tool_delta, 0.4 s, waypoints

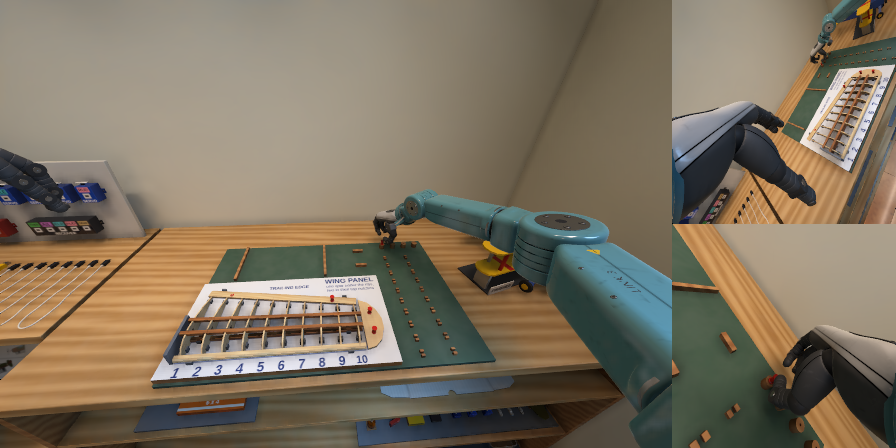R 158 443 627, -4 99 9, -41 -10 91, 8, tips 17 31 106, 18 64 107, 7 43 74. L -368 122 194, 0 100 0, -37 0 -93, 96, tips 15 12 123, 21 -106 124, 4 -106 125. Base. Head -19 32. Camera 490, 0 52 85, 100 0 0

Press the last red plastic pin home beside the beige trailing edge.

R498498514499500501499t500501500i499500500m500500500 L500501501500500500500 B500500500 E500500
